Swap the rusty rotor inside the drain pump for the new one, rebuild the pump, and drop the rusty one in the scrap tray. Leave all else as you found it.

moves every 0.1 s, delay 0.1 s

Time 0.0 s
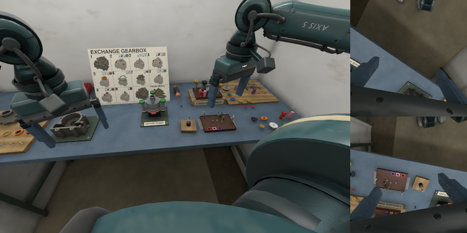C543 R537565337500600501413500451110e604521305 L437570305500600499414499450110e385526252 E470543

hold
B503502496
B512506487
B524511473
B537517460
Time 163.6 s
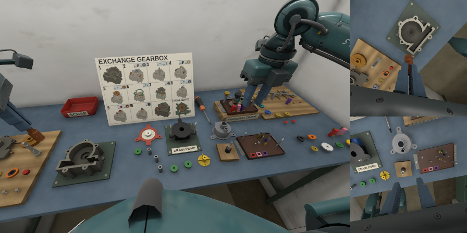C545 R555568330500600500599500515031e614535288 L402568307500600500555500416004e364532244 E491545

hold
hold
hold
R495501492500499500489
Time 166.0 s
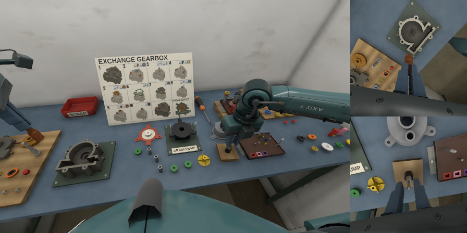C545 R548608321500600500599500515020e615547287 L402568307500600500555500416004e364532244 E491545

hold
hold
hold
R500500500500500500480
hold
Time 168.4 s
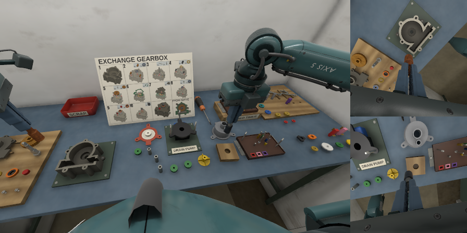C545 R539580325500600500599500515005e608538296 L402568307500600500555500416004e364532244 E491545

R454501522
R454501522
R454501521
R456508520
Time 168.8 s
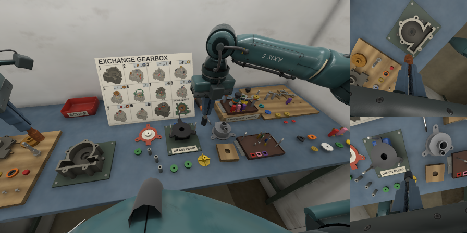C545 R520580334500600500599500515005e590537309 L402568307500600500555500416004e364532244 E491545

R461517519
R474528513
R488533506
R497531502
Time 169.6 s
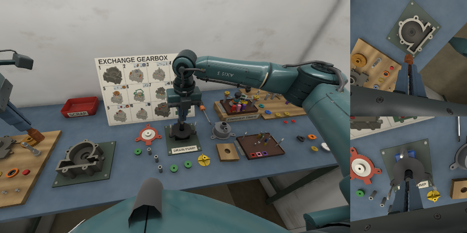C545 R504597342500600500599500515005e575545316 L402568307500600500555500416004e364532244 E491545

hold
R500501499
R501503499
R501504499
R501505500
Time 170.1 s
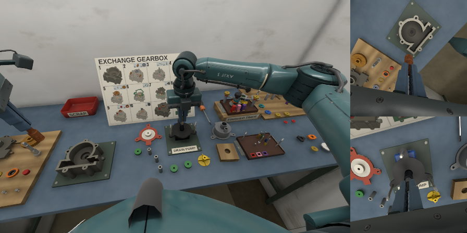C545 R504598342500600500599500515005e575545316 L402568307500600500555500416004e364532244 E491545

R500505500
R500505500
R500504500
hold
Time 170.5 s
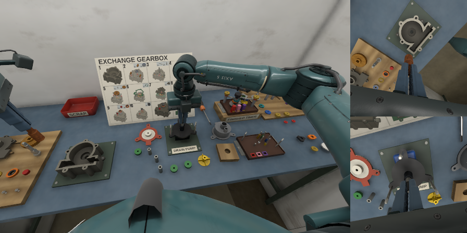C545 R504600342500600500599500515005e575546316 L402568307500600500555500416004e364532244 E491545

hold
hold
R500506500
R500513500
R500517499
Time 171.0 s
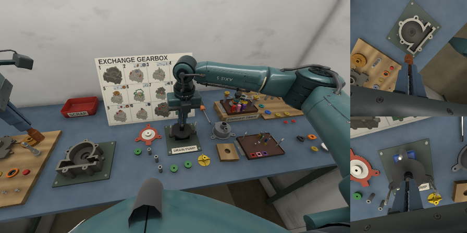C545 R504601342500600500599500515005e575547316 L402568307500600500555500416004e364532244 E491545

R500515500
R500512500
R500509500
hold
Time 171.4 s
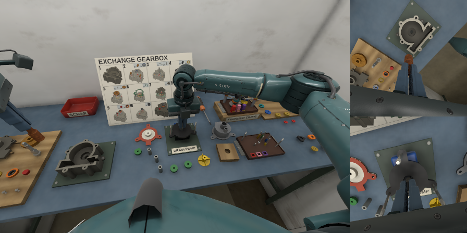C545 R504608342500600500599500515005e575550316 L402568307500600500555500416004e364532244 E491545

hold
L500500500
hold
R500502500500500500528
R500501500
R500499500
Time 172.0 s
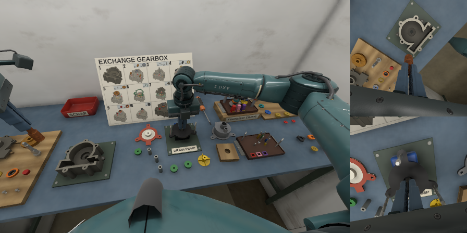C545 R504609342500600500599500515007e574550316 L402568307500600500555500416004e364532244 E491545

R500492500
R500486500
R500482500
R498482500e500488501
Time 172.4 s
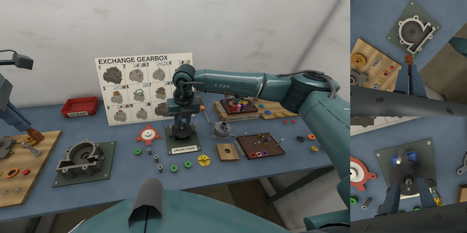C545 R504606342500600500599500515033e575549316 L402568307500600500555500416004e364532244 E491545

R488483501
R474487502
R460497502
R452506503
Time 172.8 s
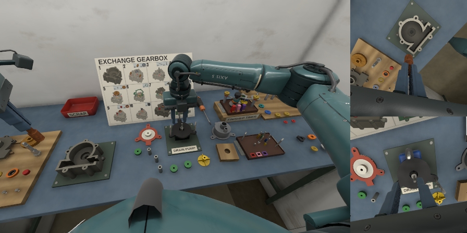C545 R499599342500600500599500515033e570545317 L402568307500600500555500416004e364532244 E491545

R449515503
R450519503500501500500
R454527502
R461532502
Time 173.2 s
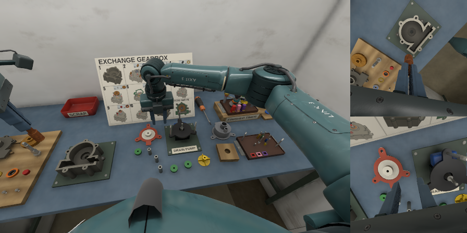C545 R479604344500600499599500515033e550547319 L402568307500600500555500416004e364532244 E491545

R475533502
R487528501
R496517501
hold
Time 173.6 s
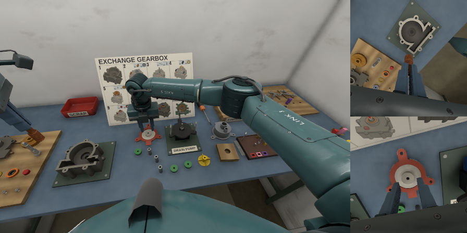C545 R467616344501600499599500514033e536554317 L402568307500600500555500416004e364532244 E491545

hold
hold
R501505500
R501510500
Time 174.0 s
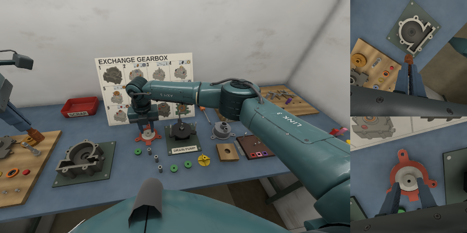C545 R467618344500600500599500515033e536554316 L402568307500600500555500416004e364532244 E491545

R501513500
R500511500
R500506500
hold
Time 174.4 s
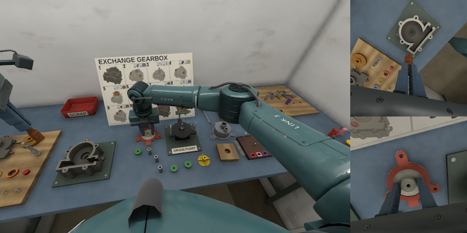C545 R467623344500600500599500515033e536557316 L402568307500600500555500416004e364532244 E491545

hold
R500500500500501500467
hold
hold
hold
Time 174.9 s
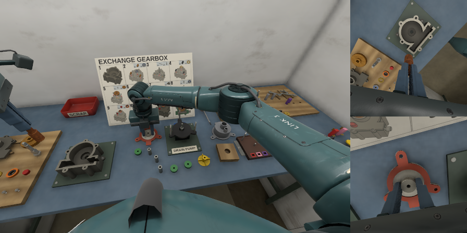C545 R467623344500600500599500514028e536557316 L402568307500600500555500416004e364532244 E491545

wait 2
R500498500
R500494500
R500488501
R500483501
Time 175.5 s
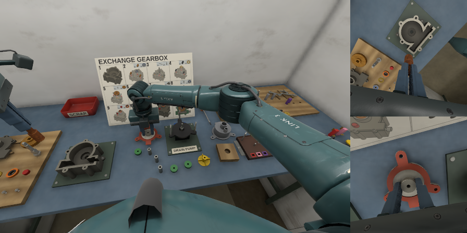C545 R467621344500600500599500514027e536556316 L402568307500600500555500416004e364532244 E491545

R501477500
R501474499
R502472500
R503472500
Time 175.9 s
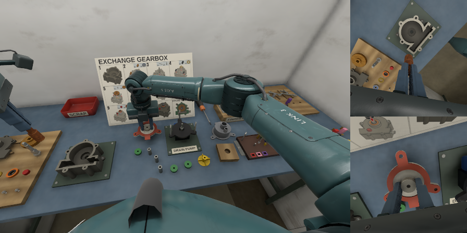C545 R467612344500600500599500514027e537552317 L402568307500600500555500416004e364532244 E491545

R505472500
R506472499
R507473500
R510474500
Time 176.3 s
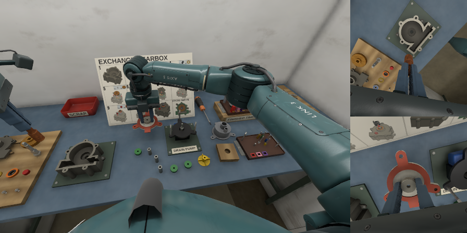C545 R469600344500600500599500514027e540546318 L402568307500600500555500416004e364532244 E491545

R514476499
R517478499
R521485498
R525491499
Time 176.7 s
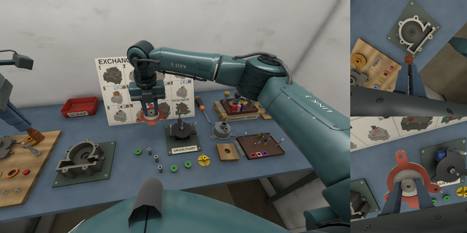C545 R475591344500600500599500514027e545541319 L402568307500600500555500416004e364532244 E491545

R528496498
R528498498
R528500498500499500500
R528500498
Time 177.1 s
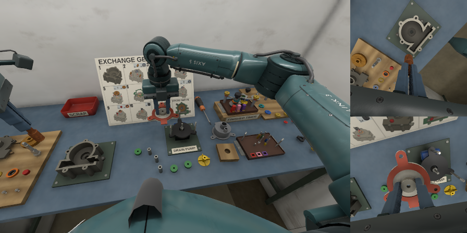C545 R487589343500600500599500514027e557540319 L402568307500600500555500416004e364532244 E491545

R528500498500500500500
R528500498
R526503498
R523506499
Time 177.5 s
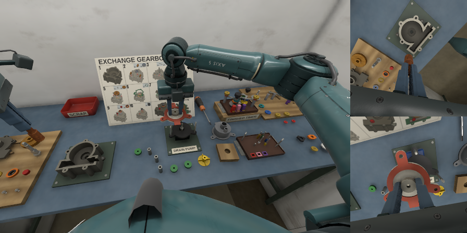C545 R498589342500600500599500514027e568541318 L402568307500600500555500416004e364532244 E491545

R516510499
R508512500
R502508500
R500503500
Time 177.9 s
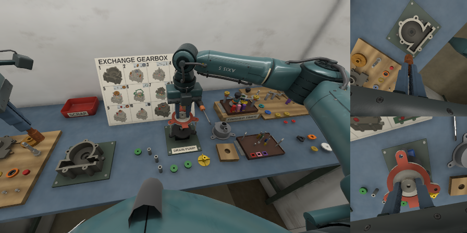C545 R504593342500600500599500514027e575543316 L402568307500600500555500416004e364532244 E491545

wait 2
R500500500
R500502500
R500504500
R500506500
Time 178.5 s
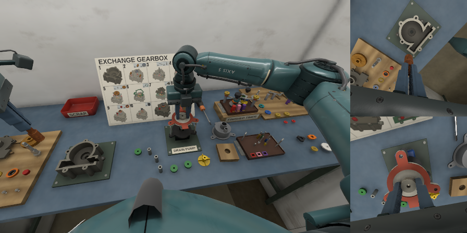C545 R504594342500600500599500514027e575543316 L402568307500600500555500416004e364532244 E491545

R500506500
R500506500
R500505500
R500505500
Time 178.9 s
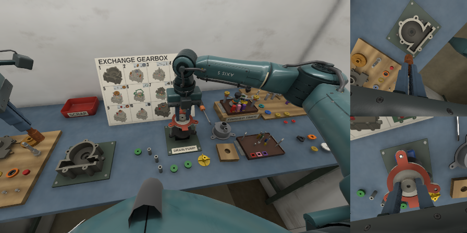C545 R504597342500600500599500514027e575544316 L402568307500600500555500416004e364532244 E491545

R500506500
R500506500
R500500500
hold
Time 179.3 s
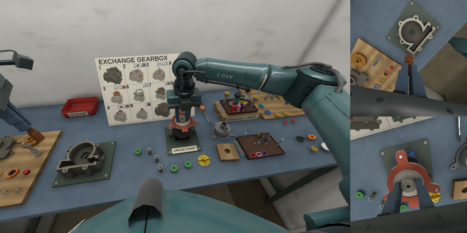C545 R504598342500600501599500514027e575545316 L402568307500600500555500416004e364532245 E491545

hold
hold
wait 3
R500500500500499500500
hold
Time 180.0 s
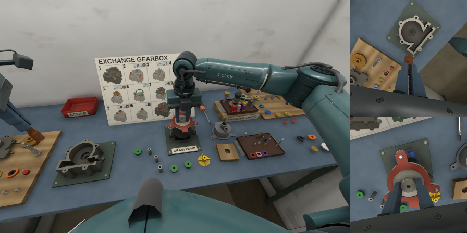C545 R504598342500600500599500514027e575545316 L402568307500600500555500416004e364532244 E491545

R500501500500499500500
R500501500500499500500
hold
R500501500
R500502500500500500500
R500503500
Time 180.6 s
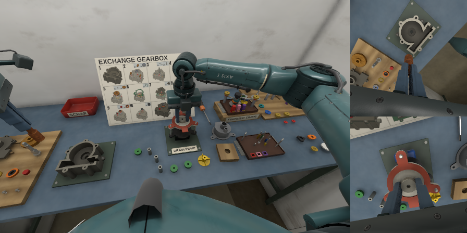C545 R504598342500600500599500515027e575545316 L402568307500600500555500416004e364532244 E491545

hold
hold
R500500500
R500502500
R500504500
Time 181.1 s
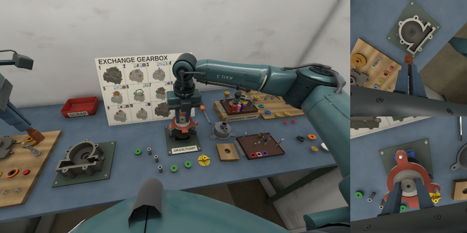C545 R504599342500600500599500515027e575546316 L402568307500600500555500416004e364532244 E491545

R500505500
R500506500
R500506500
R500506500
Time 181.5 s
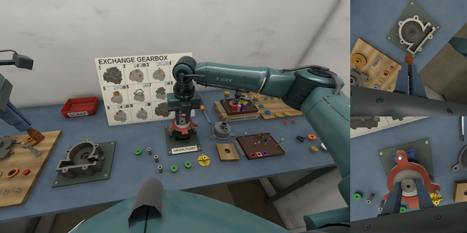C545 R504602342500600500599500515027e575547316 L402568307500600500555500416004e364532244 E491545

R500506500
R500506500
R500505500
R500505500
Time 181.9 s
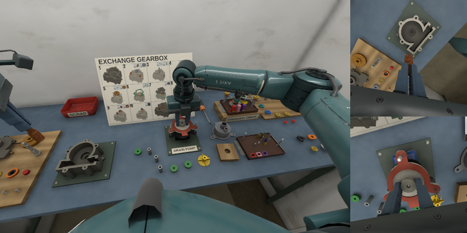C545 R504604342500600500599500515027e575548316 L402568307500600500555500416004e364532244 E491545

R500506500
R500506500
R500506500
R500506500
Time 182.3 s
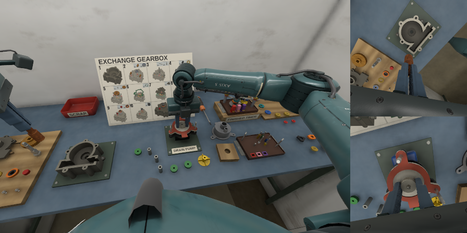C545 R504606342500600500599500515027e575549316 L402568307500600500555500416004e364532244 E491545

R500506500
R500505500
R500505500
R500505500
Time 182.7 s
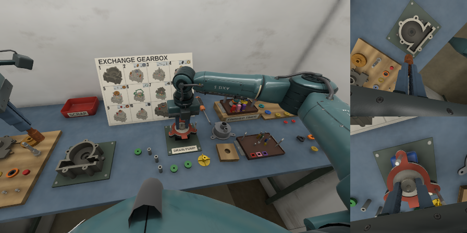C545 R504609342500600500599500515027e574550315 L402568307500600500555500416004e364532244 E491545

R500504500
hold
hold
R500500500500500500510
R500498500500500500504
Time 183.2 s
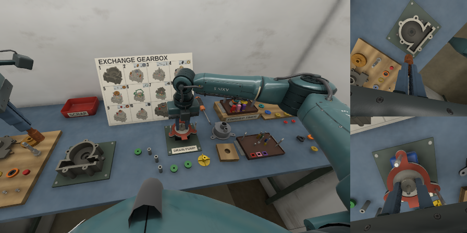C545 R504610342500600500599500515027e574551315 L402568307500600500555500416004e364532244 E491545

R500493500
R500486500
R500481500
R501478500
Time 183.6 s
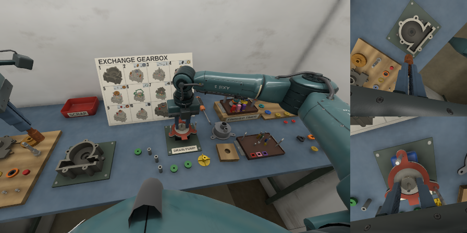C545 R504607342500600500599500515031e575550315 L402568307500600500555500416004e364532244 E491545

R503475496
R507472490
R516479478
R525490467
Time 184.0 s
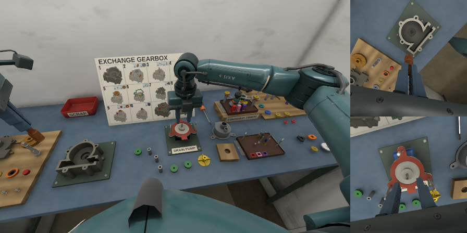C545 R505597340500600500599500515031e577545315 L402568307500600500555500416004e364532244 E491545

R529499460
R529505459
R527515461
R525525466
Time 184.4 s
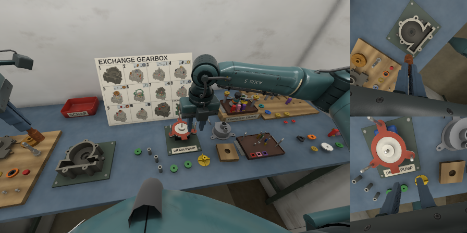C545 R516595325499600501599500515031e590545310 L402568307500600500555500416004e364532244 E491545

R518535475
R512541483
R506537490e505513494
R503528496
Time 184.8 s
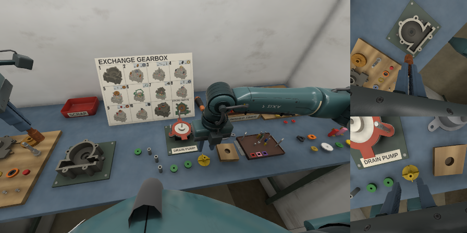C545 R524608314500600500599500515031e598551303 L402568307500600500555500416004e364532244 E491545

R501515499
R500506500
hold
hold
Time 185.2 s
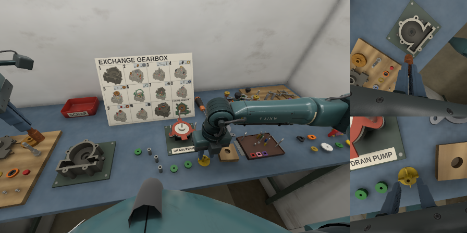C545 R525616313500600500599500515031e599554302 L402568307500600500555500416004e364532244 E491545

R500505501500500500496
R499510501
R499513501
R500511501
